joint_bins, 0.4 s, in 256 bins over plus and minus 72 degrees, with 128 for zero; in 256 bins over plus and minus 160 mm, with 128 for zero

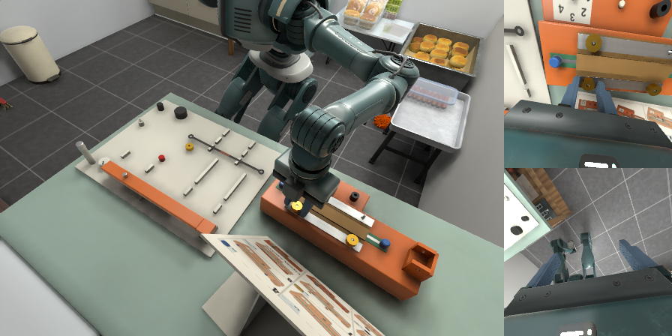R joints 147 48 -115 109 -50 98 -125, 357 -214 268, 0 0 -100, 0 -100 0, 110. L joints 73 85 -62 82 -94 100 4, 390 577 83, 0 2 -100, -14 99 2, 31. Torso joints 248. Base. Camera 649 726 561, -41 -46 -79, -77 64 2

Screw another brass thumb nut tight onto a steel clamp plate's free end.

128 128 128 128 128 128 128 255 125 128 131 128 128 128 213 73 128 128 128 128
